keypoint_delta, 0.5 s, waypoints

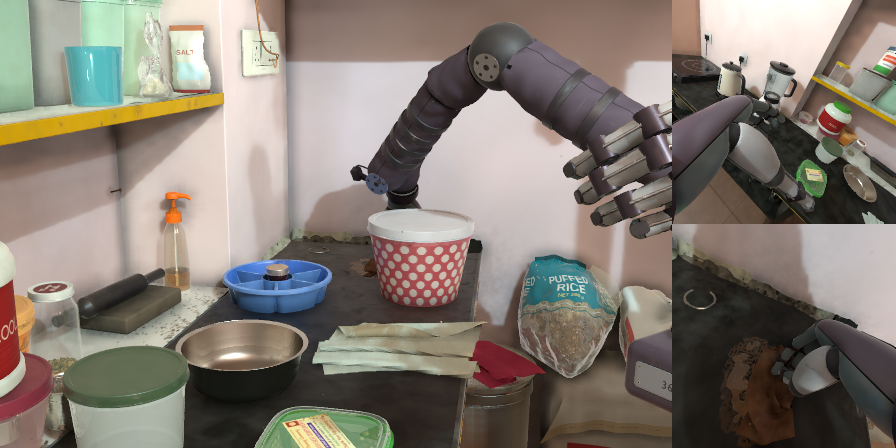R 104 424 1478, -23 97 -9, 39 17 91, 0, tips 13 50 135, 22 47 141, 2 43 139, -12 42 136, -28 45 121. L 205 74 482, -55 54 64, 77 4 63, 114, tips 15 24 137, 21 -109 141, 4 -109 141, -13 -110 136, -28 -111 118. Camera 439, 0 23 97, 100 0 0

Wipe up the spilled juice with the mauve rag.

R472502529500501499500501499t506524486i497479489m502493496r500501500l500500500 L500500500499500501499500501
